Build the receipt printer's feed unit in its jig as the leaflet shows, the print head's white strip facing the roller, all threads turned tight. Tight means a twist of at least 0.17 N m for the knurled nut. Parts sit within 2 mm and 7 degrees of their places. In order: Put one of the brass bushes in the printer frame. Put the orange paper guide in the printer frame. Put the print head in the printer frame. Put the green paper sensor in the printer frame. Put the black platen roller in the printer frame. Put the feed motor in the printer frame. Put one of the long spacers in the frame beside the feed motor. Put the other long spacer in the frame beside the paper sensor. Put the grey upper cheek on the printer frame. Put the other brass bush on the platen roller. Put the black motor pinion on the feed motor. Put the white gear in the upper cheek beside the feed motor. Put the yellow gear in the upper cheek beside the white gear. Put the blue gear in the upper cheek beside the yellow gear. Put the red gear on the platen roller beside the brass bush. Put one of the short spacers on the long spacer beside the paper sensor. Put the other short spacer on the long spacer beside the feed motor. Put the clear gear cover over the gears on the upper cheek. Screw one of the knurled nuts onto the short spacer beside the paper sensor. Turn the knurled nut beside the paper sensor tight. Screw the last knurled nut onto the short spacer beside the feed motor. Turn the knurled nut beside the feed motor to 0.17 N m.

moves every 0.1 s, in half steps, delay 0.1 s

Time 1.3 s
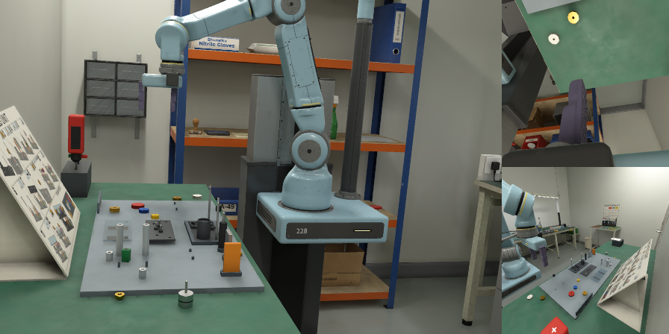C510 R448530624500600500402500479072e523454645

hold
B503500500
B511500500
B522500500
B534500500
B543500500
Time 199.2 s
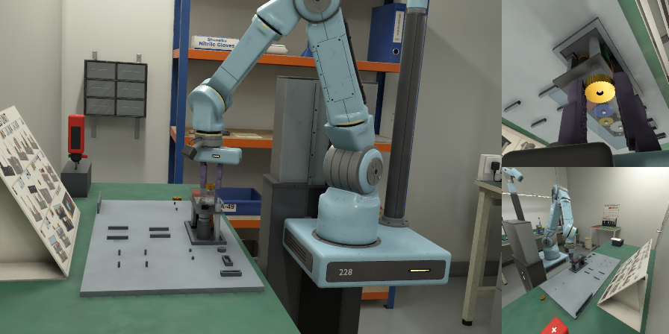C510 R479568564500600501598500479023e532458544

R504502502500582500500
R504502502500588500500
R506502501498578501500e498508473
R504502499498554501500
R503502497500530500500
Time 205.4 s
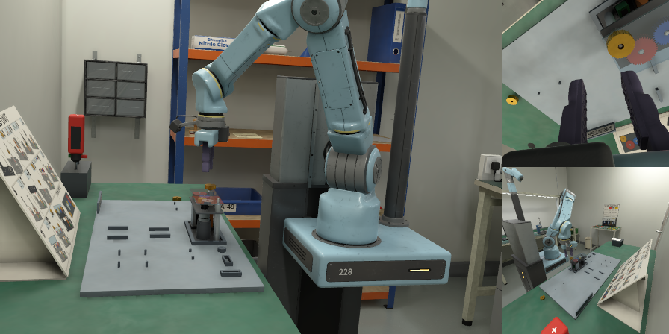C510 R478558574500600501492501400033e532463528

R455530581500440500500e407536525
R460538580500442500500e412534538
R461542579500444500500e423526561
R459544583500442500500
R456546585500440500500
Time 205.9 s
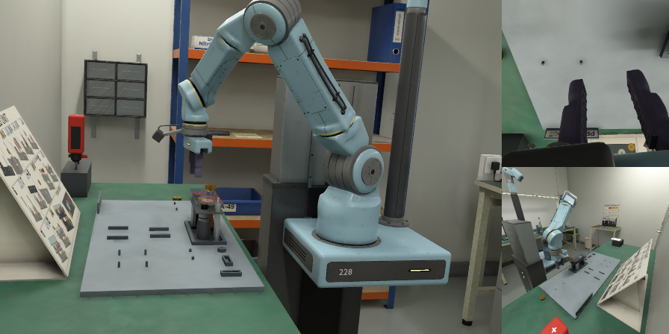C510 R467568596501600500545500411034e510470540

R454548589500436500500
R453550593500432500500
R452550596498430501500
R453550591498434501500
R467548566501452502500
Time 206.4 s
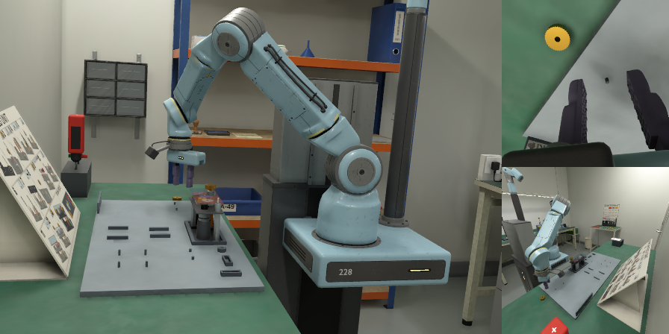C510 R455581621501600500588499453034e493479565

R482544535501474502500
R493526511501490502500
hold
R500502500
R500500500500500500500
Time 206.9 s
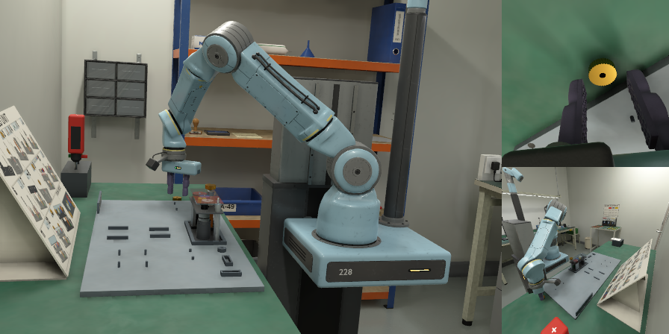C510 R451589628500600500595500470034e487486576

hold
R502506499
R503516500
R501518502
R500512500
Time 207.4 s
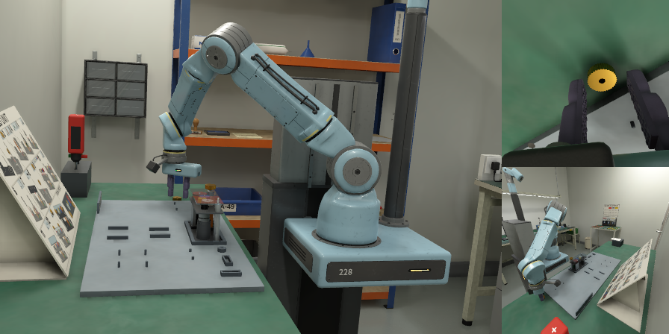C510 R452591629501600500595500470034e486487576

R502508499
R503508500
R503506500
hold
hold
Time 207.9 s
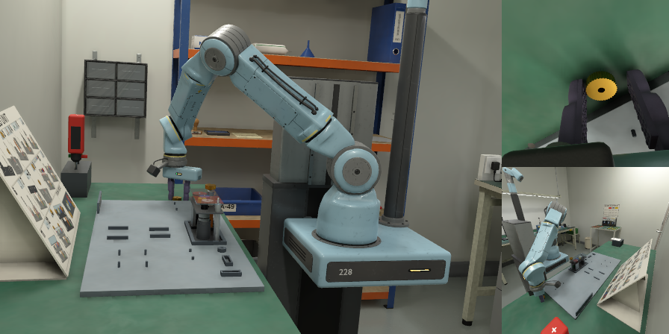C510 R452593628500600500595500470034e485488577

R500500500500500500481
hold
hold
hold
hold
hold
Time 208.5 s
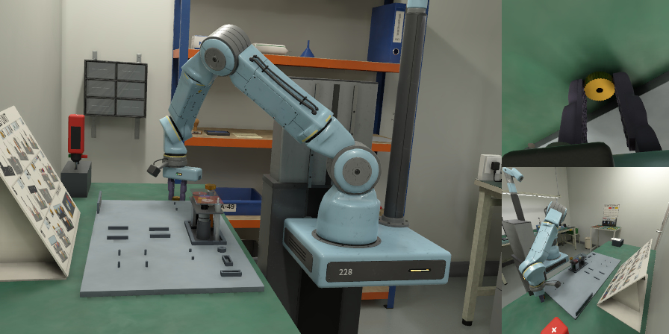C510 R452593628500600500595500470023e485488577

R500480497500494500500
R502462490500484500490
R511458475500462500500
R517466460499440498500
R519470453500426500500
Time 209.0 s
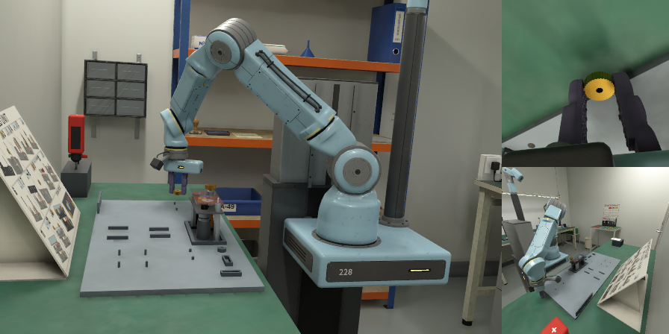C510 R453587626500600500599500484023e489483575

R519474451500422500500
R519478451500422500500
R519478451500422500500
R519476451500422500500
R519476451499422498500
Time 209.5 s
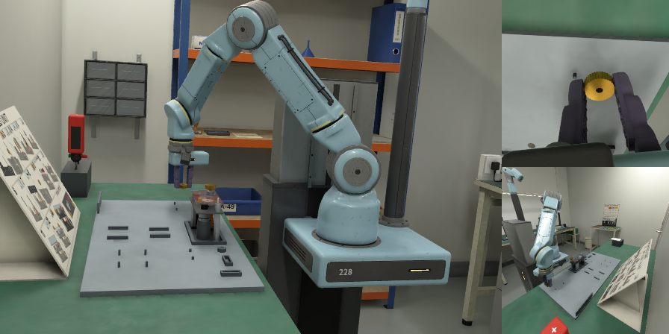C510 R458580613500600500585500553023e501472574

R520478452499424498500
R520478452500424500500
R519476451500422500500
R519478451500422500500
R520478452500422500500
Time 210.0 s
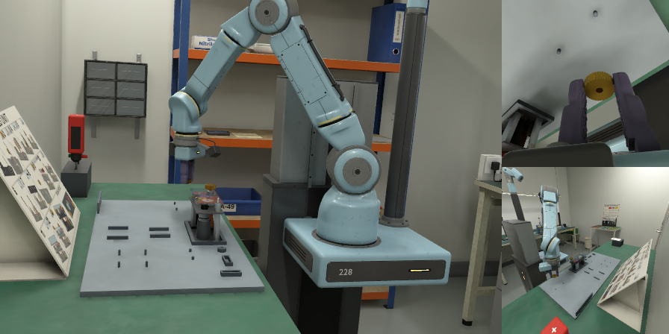C510 R463574600501600500527500596023e513464573

R520476452500422500500
R519476451500422500500
R519478451500422500500
R520478452499422498500
R520476452499424498500
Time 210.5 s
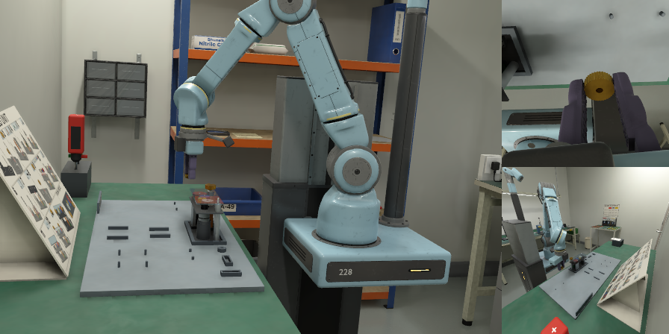C510 R468568586501600500455500589023e523458571

R519476451499422498500
R519478451498422501500
R517478452498424501500
R520478452500422500500
R521484449500420500500e526492500
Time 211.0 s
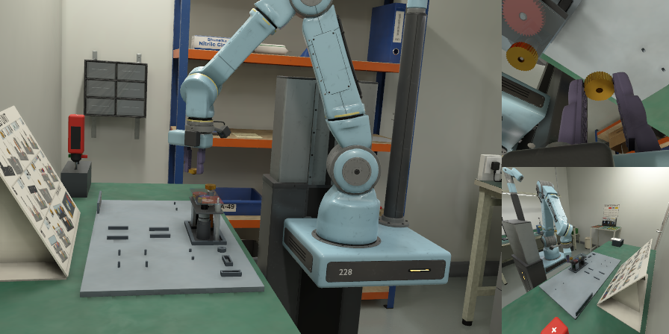C510 R473562573501600500407501537023e532455570

R519488451499422498500
R520494452499422498500
R521498449500420500500
R519500451500422500500
R519502451499422498500
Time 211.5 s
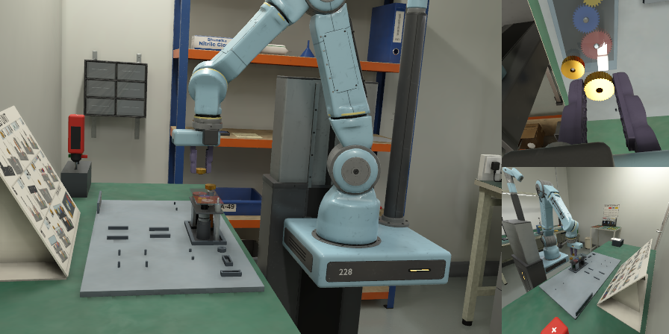C510 R479559560501600501407501463023e538453568

R519502451499422498500
R520502452498420501500
R520502452498420501500
R519502451500422500500
R517502452500426500500
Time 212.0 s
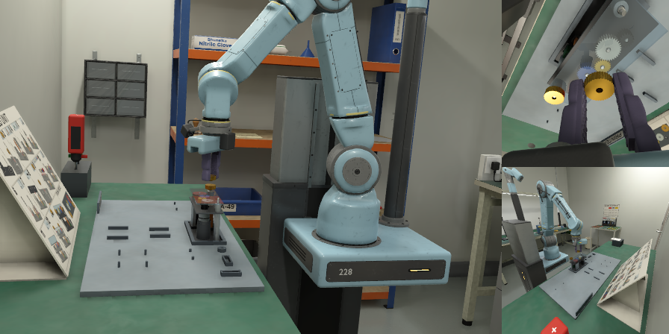C510 R484559547500600501457501410023e540452566

R515506459499436498500
R511516473499456498500
R507526486500476500500
R503518495500490500500
hold
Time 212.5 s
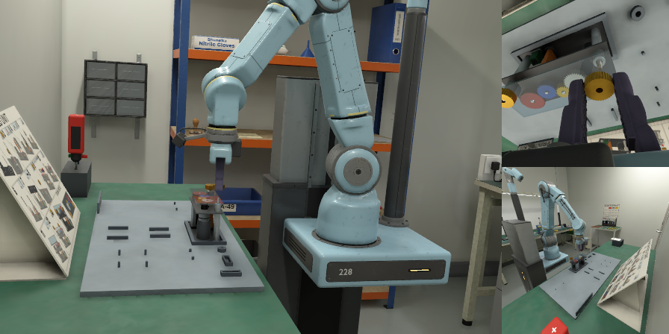C510 R487563537500600501506501400023e537453564

R500500500
hold
hold
R499504498e492502506
R499510498
R498512501
